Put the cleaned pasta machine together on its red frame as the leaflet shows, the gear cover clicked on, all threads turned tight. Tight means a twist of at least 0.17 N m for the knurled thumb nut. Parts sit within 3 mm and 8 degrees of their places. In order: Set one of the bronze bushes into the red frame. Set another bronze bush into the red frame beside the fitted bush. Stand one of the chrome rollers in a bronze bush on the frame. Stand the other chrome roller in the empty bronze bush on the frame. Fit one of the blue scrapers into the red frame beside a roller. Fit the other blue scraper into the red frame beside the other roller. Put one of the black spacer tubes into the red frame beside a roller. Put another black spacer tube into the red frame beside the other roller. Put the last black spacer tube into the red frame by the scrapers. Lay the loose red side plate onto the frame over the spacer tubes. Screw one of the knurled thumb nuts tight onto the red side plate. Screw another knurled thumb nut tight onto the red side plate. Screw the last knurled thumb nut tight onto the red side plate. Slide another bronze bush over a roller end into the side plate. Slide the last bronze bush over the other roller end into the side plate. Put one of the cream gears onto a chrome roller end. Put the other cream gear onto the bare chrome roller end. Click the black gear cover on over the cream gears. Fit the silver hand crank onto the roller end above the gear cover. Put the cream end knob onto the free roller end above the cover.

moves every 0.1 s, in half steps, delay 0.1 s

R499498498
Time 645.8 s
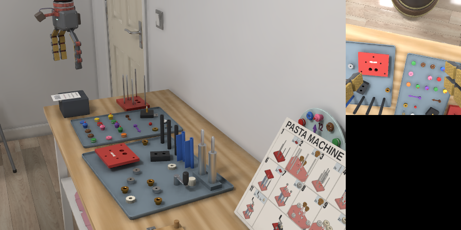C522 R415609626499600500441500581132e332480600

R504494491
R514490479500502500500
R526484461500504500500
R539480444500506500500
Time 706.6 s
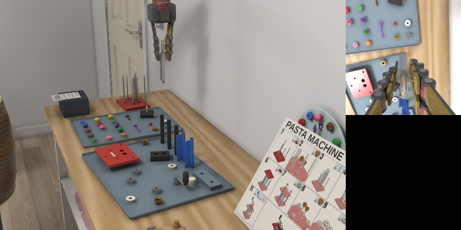C522 R488611670500600499596500529023e395507633

R458494601
R458496601
R458498601500502500500
R458500601
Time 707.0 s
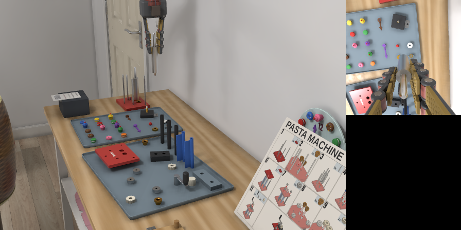C522 R480611692500600499596500528023e392509643

R461502599
R461506599
R461508598502502500500
R461512598
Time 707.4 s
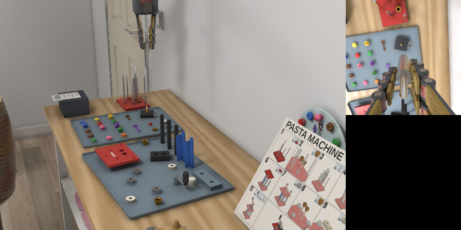C522 R472613714500600499596500527023e390515654

R462518596
R461526591
R466534580502502500500
R473540567
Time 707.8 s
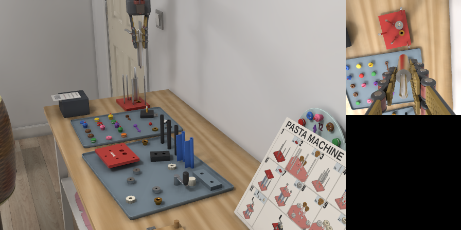C522 R464618735500600499596501527023e389523666

R481554545
R490572522
R495588503
R499596498
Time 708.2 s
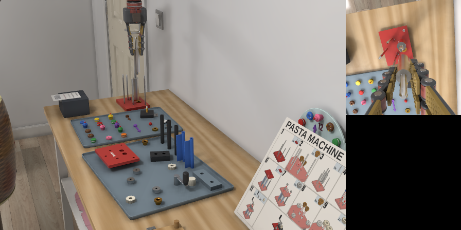C522 R460632745500600499597501526023e390532672

R499588496
R499576496
R499556496
R499536496
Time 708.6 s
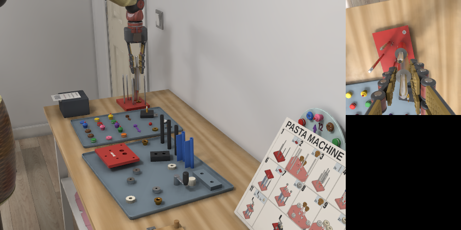C522 R460651744499600499597501526023e393540674

R499518496
hold
R499496498
hold
